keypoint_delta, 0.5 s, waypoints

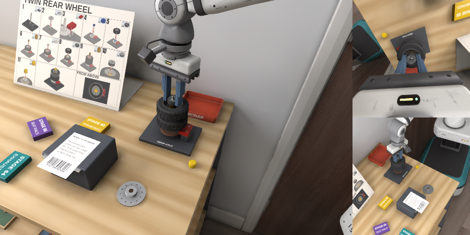R 7 358 515, 0 100 0, -82 0 58, 26. Camera 492, 3 63 77, 100 -4 0

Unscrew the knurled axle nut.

R500499500482500529517501471
